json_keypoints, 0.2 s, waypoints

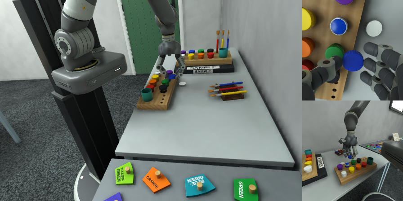R 264 353 103, 1 0 -100, 82 58 0, 37, tips 0 -30 175, 30 27 177, 0 30 178, -30 26 177. Base. Camera 827 -374 530, -61 59 -53, 75 65 -14
{"arm": {"points": [263.1, 353.3, 223.1, 240.6, 336.8, 103.0, 287.0, 369.7, 103.3], "thumb": [0.0, -30.4, 175.4], "index": [30.3, 27.4, 177.4], "middle": [0.0, 29.8, 177.8], "ring": [-30.3, 26.3, 177.2]}, "base": [0.0, 0.0, 0.000]}

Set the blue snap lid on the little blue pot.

{"arm": {"points": [219.8, 376.6, 222.0, 202.6, 363.9, 102.0, 237.1, 388.8, 102.0], "thumb": [0.0, -28.2, 174.8], "index": [30.3, 27.8, 177.2], "middle": [0.0, 28.0, 177.1], "ring": [-30.3, 27.1, 177.1]}, "base": [1.1, 0.0, 0.000]}
